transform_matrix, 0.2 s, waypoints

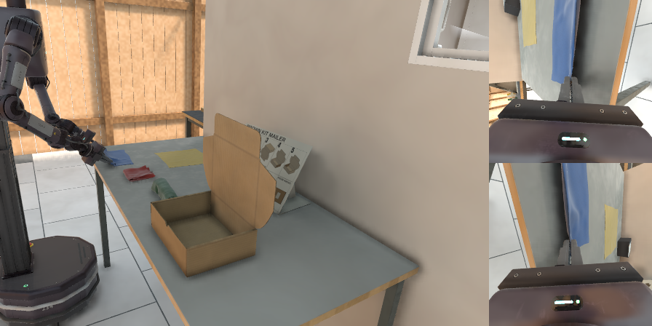R 356 -106 825, 75 28 -60, 63 2 78, 2. L 348 99 824, 77 -21 -60, -62 -2 -79, 2. Base. Camera 146 -1863 1461, 46 82 -34, 88 -47 6
right matrix: -0.231 0.625 0.746 0.356 0.960 0.020 0.280 -0.106 0.160 0.780 -0.604 0.825; gripper: 0.002
left matrix: -0.151 -0.616 0.773 0.348 -0.978 -0.023 -0.209 0.099 0.147 -0.787 -0.599 0.824; gripper: 0.002
base: 0.000 0.000 0.000

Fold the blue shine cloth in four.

right matrix: -0.230 0.624 0.746 0.356 0.960 0.020 0.280 -0.106 0.160 0.781 -0.604 0.829; gripper: 0.022
left matrix: -0.147 -0.627 0.765 0.348 -0.977 -0.027 -0.211 0.099 0.153 -0.779 -0.608 0.828; gripper: 0.022
